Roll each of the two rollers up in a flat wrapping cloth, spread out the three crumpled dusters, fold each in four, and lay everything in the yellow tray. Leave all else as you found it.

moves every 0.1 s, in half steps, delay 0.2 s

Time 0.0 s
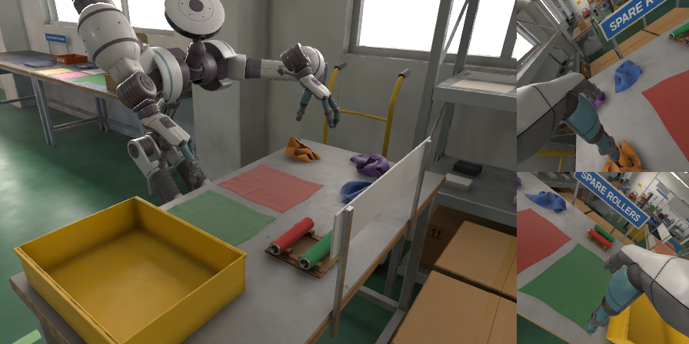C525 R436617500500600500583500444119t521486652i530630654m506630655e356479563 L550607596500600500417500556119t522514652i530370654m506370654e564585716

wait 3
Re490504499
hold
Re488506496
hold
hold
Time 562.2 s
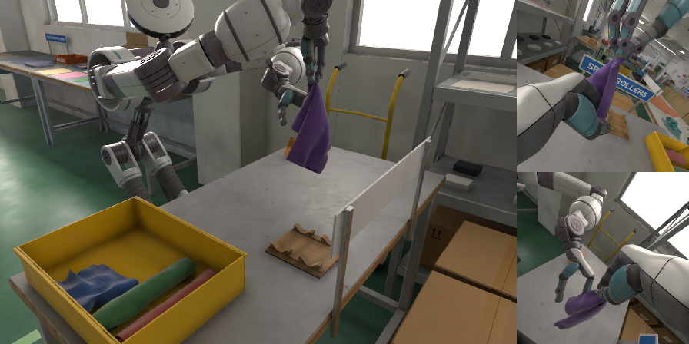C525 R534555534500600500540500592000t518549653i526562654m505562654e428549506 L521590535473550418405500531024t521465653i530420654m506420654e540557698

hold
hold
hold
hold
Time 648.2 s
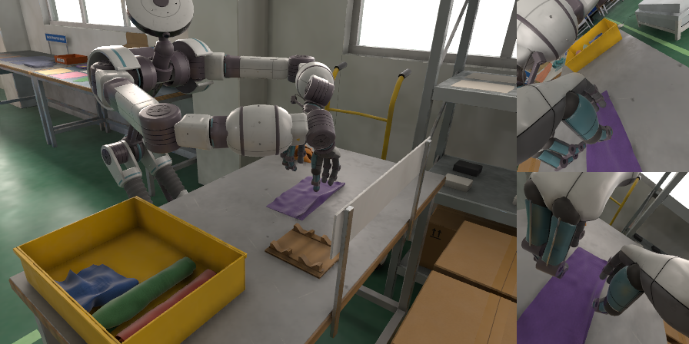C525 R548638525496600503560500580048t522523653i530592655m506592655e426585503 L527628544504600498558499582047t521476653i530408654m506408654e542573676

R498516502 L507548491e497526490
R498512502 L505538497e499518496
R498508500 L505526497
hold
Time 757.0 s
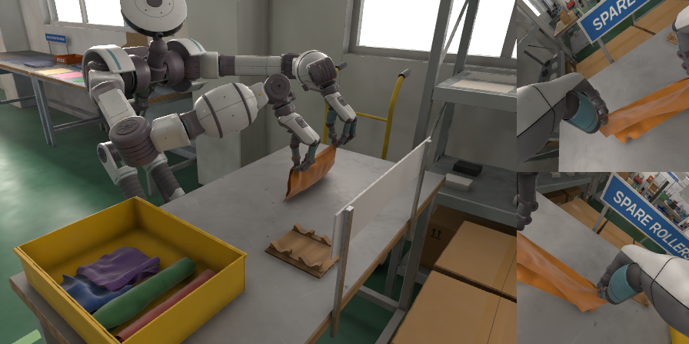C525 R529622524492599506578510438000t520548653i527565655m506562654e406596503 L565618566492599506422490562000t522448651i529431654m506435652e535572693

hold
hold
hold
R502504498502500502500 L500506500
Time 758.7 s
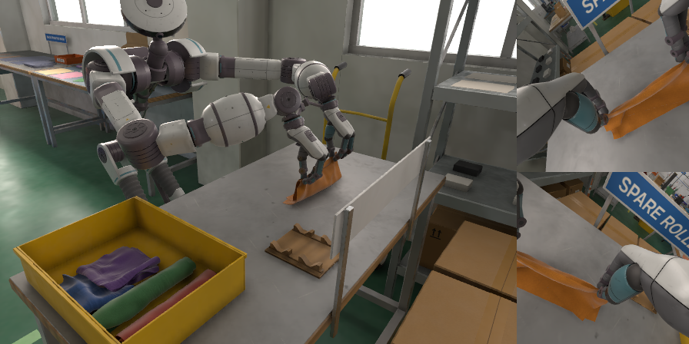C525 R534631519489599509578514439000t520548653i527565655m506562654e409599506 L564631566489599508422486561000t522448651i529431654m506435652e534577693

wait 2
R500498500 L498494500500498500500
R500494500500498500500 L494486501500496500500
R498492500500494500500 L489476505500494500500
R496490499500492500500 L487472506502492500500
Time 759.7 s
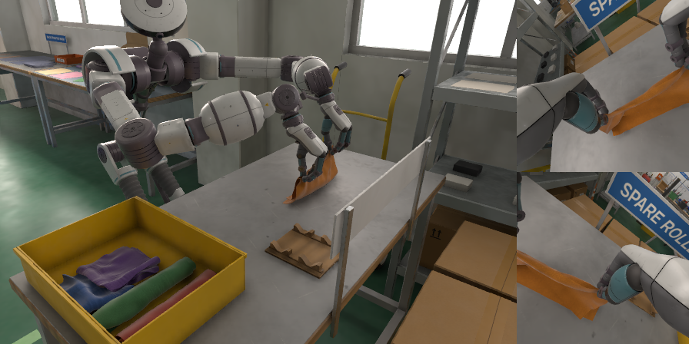C525 R534629519489599508581514443000t520548653i527565655m506562654e409598505 L561625568488599508418485556000t522448651i529431654m506435652e534575693

R498502502500490500500 L472510516505490507500
R500506500500492500500 L476518513505492507500e500498502
R500510498 L489524507
R500510498502498500500 L498524502502498502500
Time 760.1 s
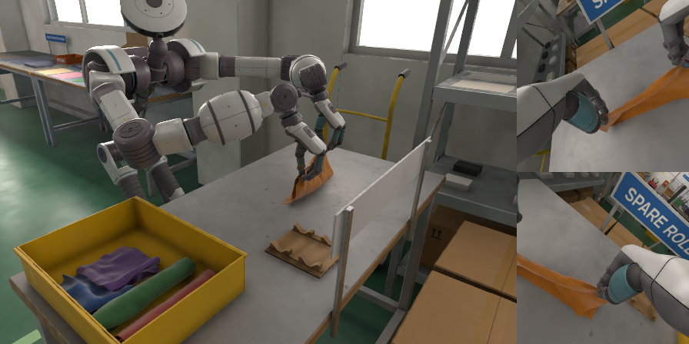C525 R533628520488599507585514449000t520548653i527565655m506562654e407598504 L555625571483598509415481549000t522448651i529431654m506435652e534575694

R502508498 L502522498
R502504498 L502516498
hold
hold
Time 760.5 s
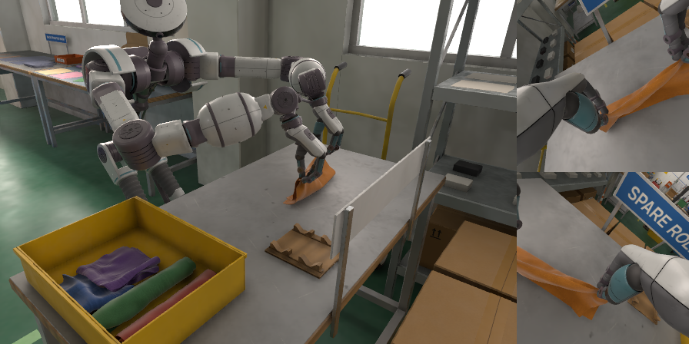C525 R533630519488599507586514450000t520548653i527565655m506562654e407599504 L554629571481598510415479548000t522448651i529431654m506435652e534576694

hold
hold
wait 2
R498494502 L502498500
R495486503500502502500 L502494500500502500500
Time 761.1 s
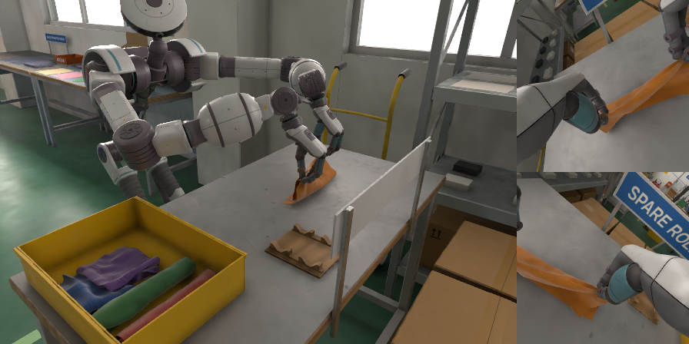C525 R533630519488599507586514450000t520548653i527565655m506562654e407599504 L554630571481598510415479548000t522448651i529431654m506435652e534576694

R493476505500504502500e503482496 L504490499500504500500
R493472507502504502500e503480496 L504490499500506500500
R491468507502504502500 L504490499500508500500
R491466509501504504500 L506492499500510500500
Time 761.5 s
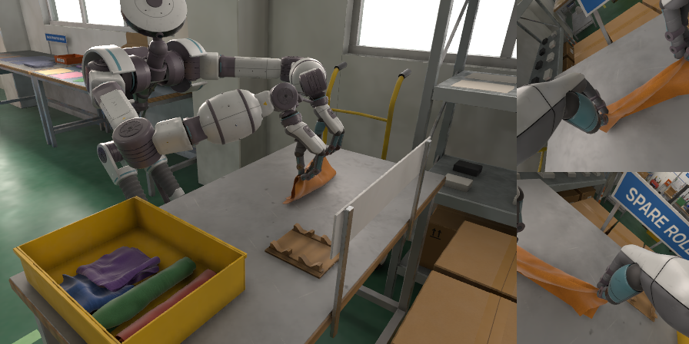C525 R532627520487599508585515449000t520548653i527565655m506562654e407598504 L555629571482598511416479549000t522448651i529431654m506435652e534576694

R486470512503506505500 L508500497500510500500
R480478515503506505500 L509508495500508500500
R476492515503506505500 L507512495
R478504513503506505500 L505512497498502500500
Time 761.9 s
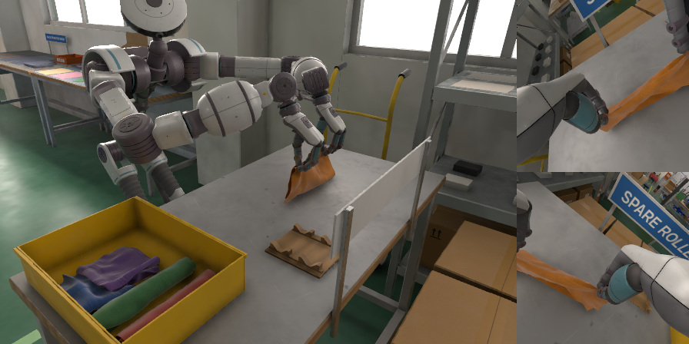C525 R530621522485598510583517446000t520548653i527565655m506562654e408594504 L556628571482598512419479554000t522448651i529431654m506435652e534575694

R487516506501504504500 L505512497
R500520500 L505510497
R506518499 L504508499
R505514497 L502506498
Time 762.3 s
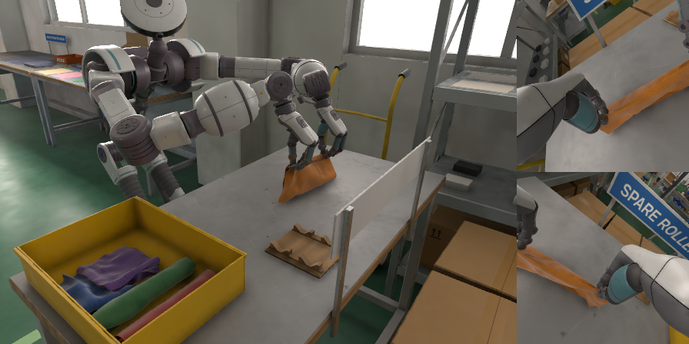C525 R526622524483598512580520443000t520548653i527565655m506562654e406595503 L557630570483598512420479556000t522448651i529431654m506435652e534577694

hold
R500502498
hold
hold
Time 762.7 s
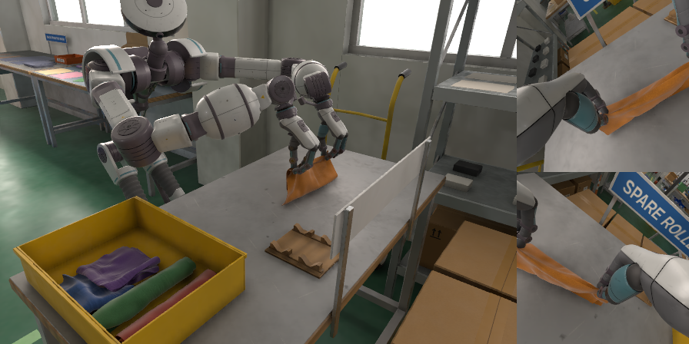C525 R527624524483598512580521444000t520548653i527565655m506562654e407596503 L558631570483598511420479556000t522448651i529431654m506435652e534577694

hold
R505506495 L505504497
R510512489 L507508493
R514520484 L510514487502498500500
R517524480500498500500 L515518482
R521528477e505502505 L515520478500498498500e499502478
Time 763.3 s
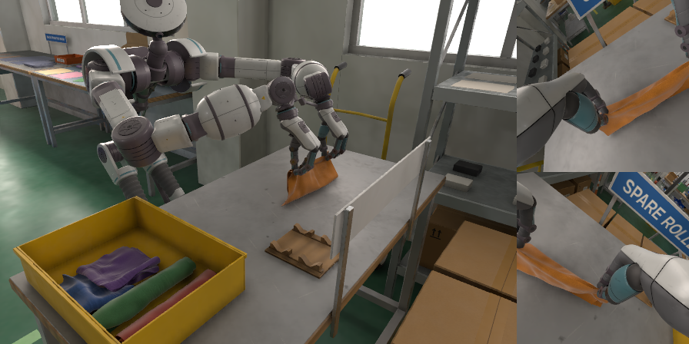C525 R528625523483598512580521444000t520548653i527565655m506562654e407597504 L558632569483598511420479556000t522448651i529431654m506435652e534578693

R523530477500498500500 L517520480498498498500e500500484
R523530477 L519520480
R523534477500498498500 L519524482498498498500
R524530475500498498500 L519522480
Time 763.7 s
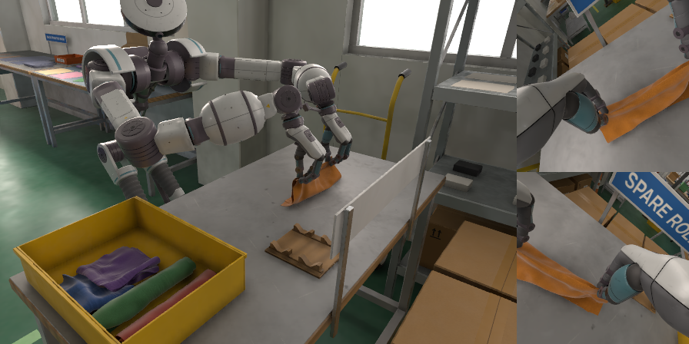C525 R532631518482598512580521445000t520548653i527565655m506562654e409597505 L561636565483598512419479555000t522448651i529431654m506435652e534578688

R522532475500498500500 L519522480498498498500
R523532477 L519522480499498496500
R525534477 L519520480497498495500
R525532477498498498500 L519520480495498495500
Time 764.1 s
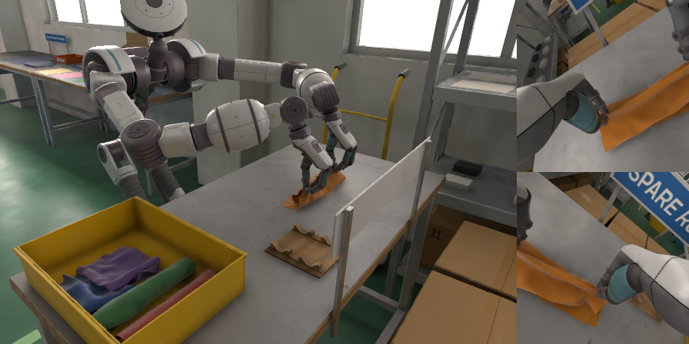C525 R537637513482598512581521446000t520548653i527565655m506562654e412600507 L566641561484598511418481554000t522448651i529431654m506435652e534581684

R523530477e515500510 L519520482495498493500
R523524481500496500500 L514518484495498493500
R521518483 L514512486495498493500
R514518486 L512510489497498494500
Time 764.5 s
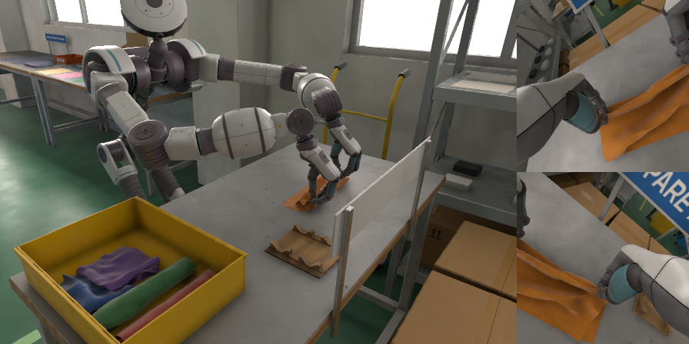C525 R542644509482598511582521447000t520548653i527565655m506562654e415601510 L570645557487599508417485554000t522448651i529431654m506435652e534583681

R509512491498500498500 L507506493
L503504496498500498500
R500502498
R500500500
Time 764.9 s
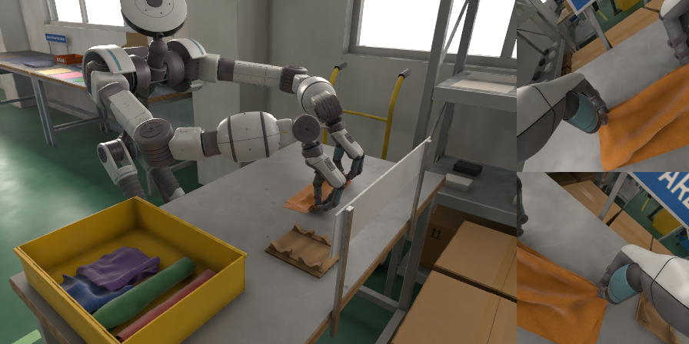C525 R546648506482598511583521448000t520548653i527565655m506562654e418601512 L572647555491599506416489553000t522448651i529431654m506435652e534585679

hold
hold
R496488501 L498486502
R491472507498502498500 L493470505500502500500
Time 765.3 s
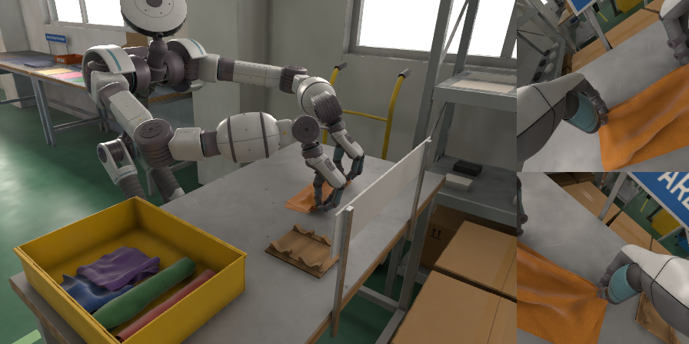C525 R546648506483598511583521448000t520548653i527565655m506562654e418601512 L573647555491599505416490553000t522448651i529431654m506435652e534585680

R486454512497502495500 L491450509498504498500e504474515
R482444516495504493500 L488440511498504498500e503468519
R479434517495504493500 L486428512498504498500
R477432519497504492500 L486426514498504498500
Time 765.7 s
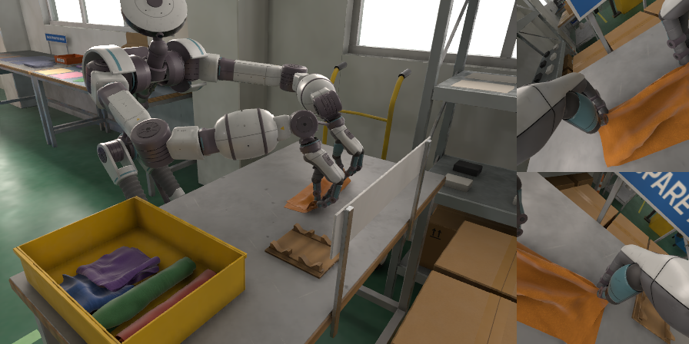C525 R544643507484598510582519447000t520548653i527565655m506562654e416600511 L572642556492600505417490554000t522448651i529431654m506435652e534582681

R475434523499504492500 L482426516498504498500
R468438524501506490500e465488475 L477430519498504498500e503468525
R462442529506504487500e457494474 L471430522498504498500e502466529
R453448532508504485500e449504473 L466432526498504498500
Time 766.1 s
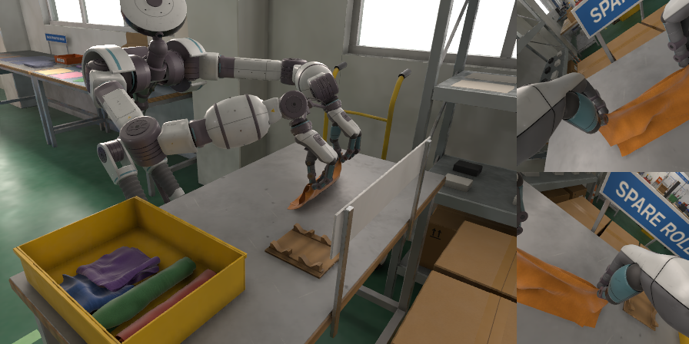C525 R540631510490599508582512444000t520548653i527565655m506562654e411597506 L569629558494600504418493556000t522448651i529431654m506435652e534577686

R451452536512504486500e449510477 L464432525498504498500
R451456536512504486500e448512479 L464438527498504498500
R455454536512504484500e448512481 L464436525
R452458538514504484500e450514483 L464438527500502498500
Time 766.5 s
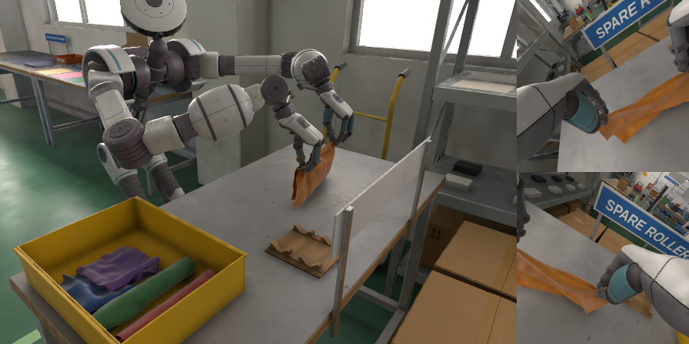C525 R531618517502599512581506441000t520548653i527565655m506562654e401597500 L562613563497600502419496559000t522448651i529431654m506435652e535570693

R452458538517504482500e450516485 L464434525498504498500
R456460538517506480500 L464434525498504498500
R466470540519506480500 L466432524
R476482539523506481500 L467432520500504500500
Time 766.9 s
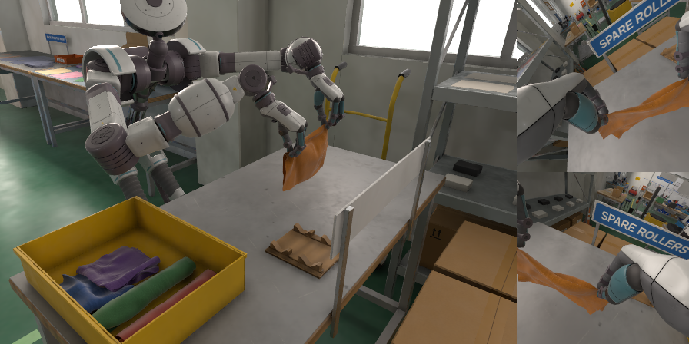C525 R521608525515596521579501439000t520548653i527565655m506562654e390600496 L554599568499600500421499561000t522448651i529431654m506435652e534565699

R485488536525506479500 L470432516500506500500e497470510
R489492535525506479500 L472430512500506500500e495464505
R489492535523506479500 L472428512502504500500
R489494537523508479500 L472428512502504502500
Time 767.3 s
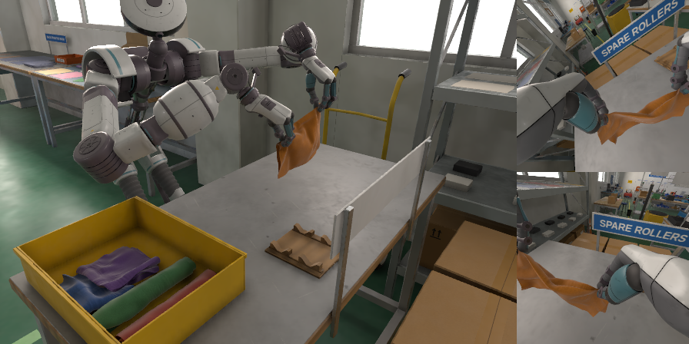C525 R516603533528590533576499436000t520548654i527564655m506562654e382607496 L548587572500600500422500563000t522448651i529431654m506435652e533560702

R489494537523508477500 L472428514500506502500
R491494535523506477500 L474430515500506500500
R492494531521506481500e474538511 L476436513e494468499
R492496527518506484500 L479446509502504500500e495468495
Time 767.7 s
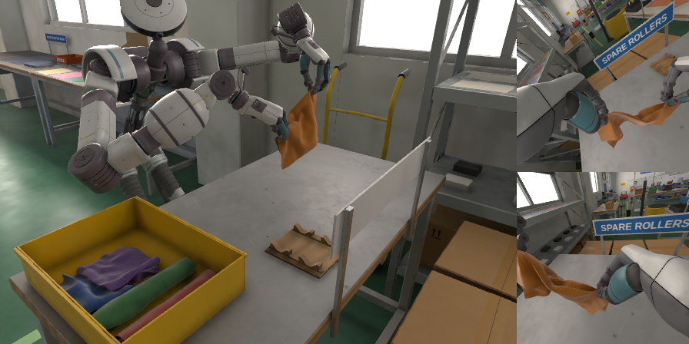C525 R514601541543578545573499431000t520548654i527564655m506562654e376616498 L542572575500600500424500566000t522448651i529431654m506435652e532553702

R495496520514504488500 L485460506
R498498514509502491500 L490474503
R499500506 L496490501
hold
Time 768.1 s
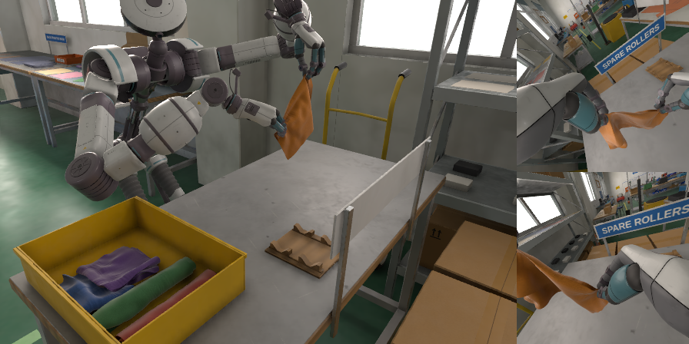C525 R513599548555564554570500428000t520548654i527564655m506562654e371624500 L536558578500600500427500568000t522448651i529431654m506435652e531548702

R500500500 L500500500
hold
hold
hold
